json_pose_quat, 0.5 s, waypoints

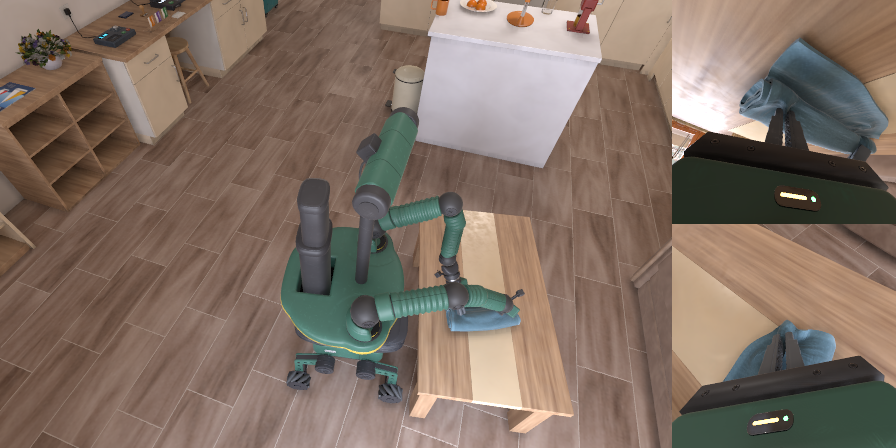R 691 105 488, 37 44 -82, 77 -64 0, 9. L 487 53 487, 37 -53 -77, 80 59 -2, 7. Base. Camera 49 -871 2103, -9 64 -76, 99 14 0
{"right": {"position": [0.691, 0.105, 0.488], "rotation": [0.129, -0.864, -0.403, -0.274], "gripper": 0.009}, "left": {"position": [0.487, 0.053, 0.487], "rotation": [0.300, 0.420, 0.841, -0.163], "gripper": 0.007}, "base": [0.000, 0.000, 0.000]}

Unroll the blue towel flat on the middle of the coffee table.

{"right": {"position": [0.691, 0.102, 0.571], "gripper": 0.005}, "left": {"position": [0.487, 0.049, 0.570], "rotation": [0.299, 0.420, 0.841, -0.164], "gripper": 0.006}}
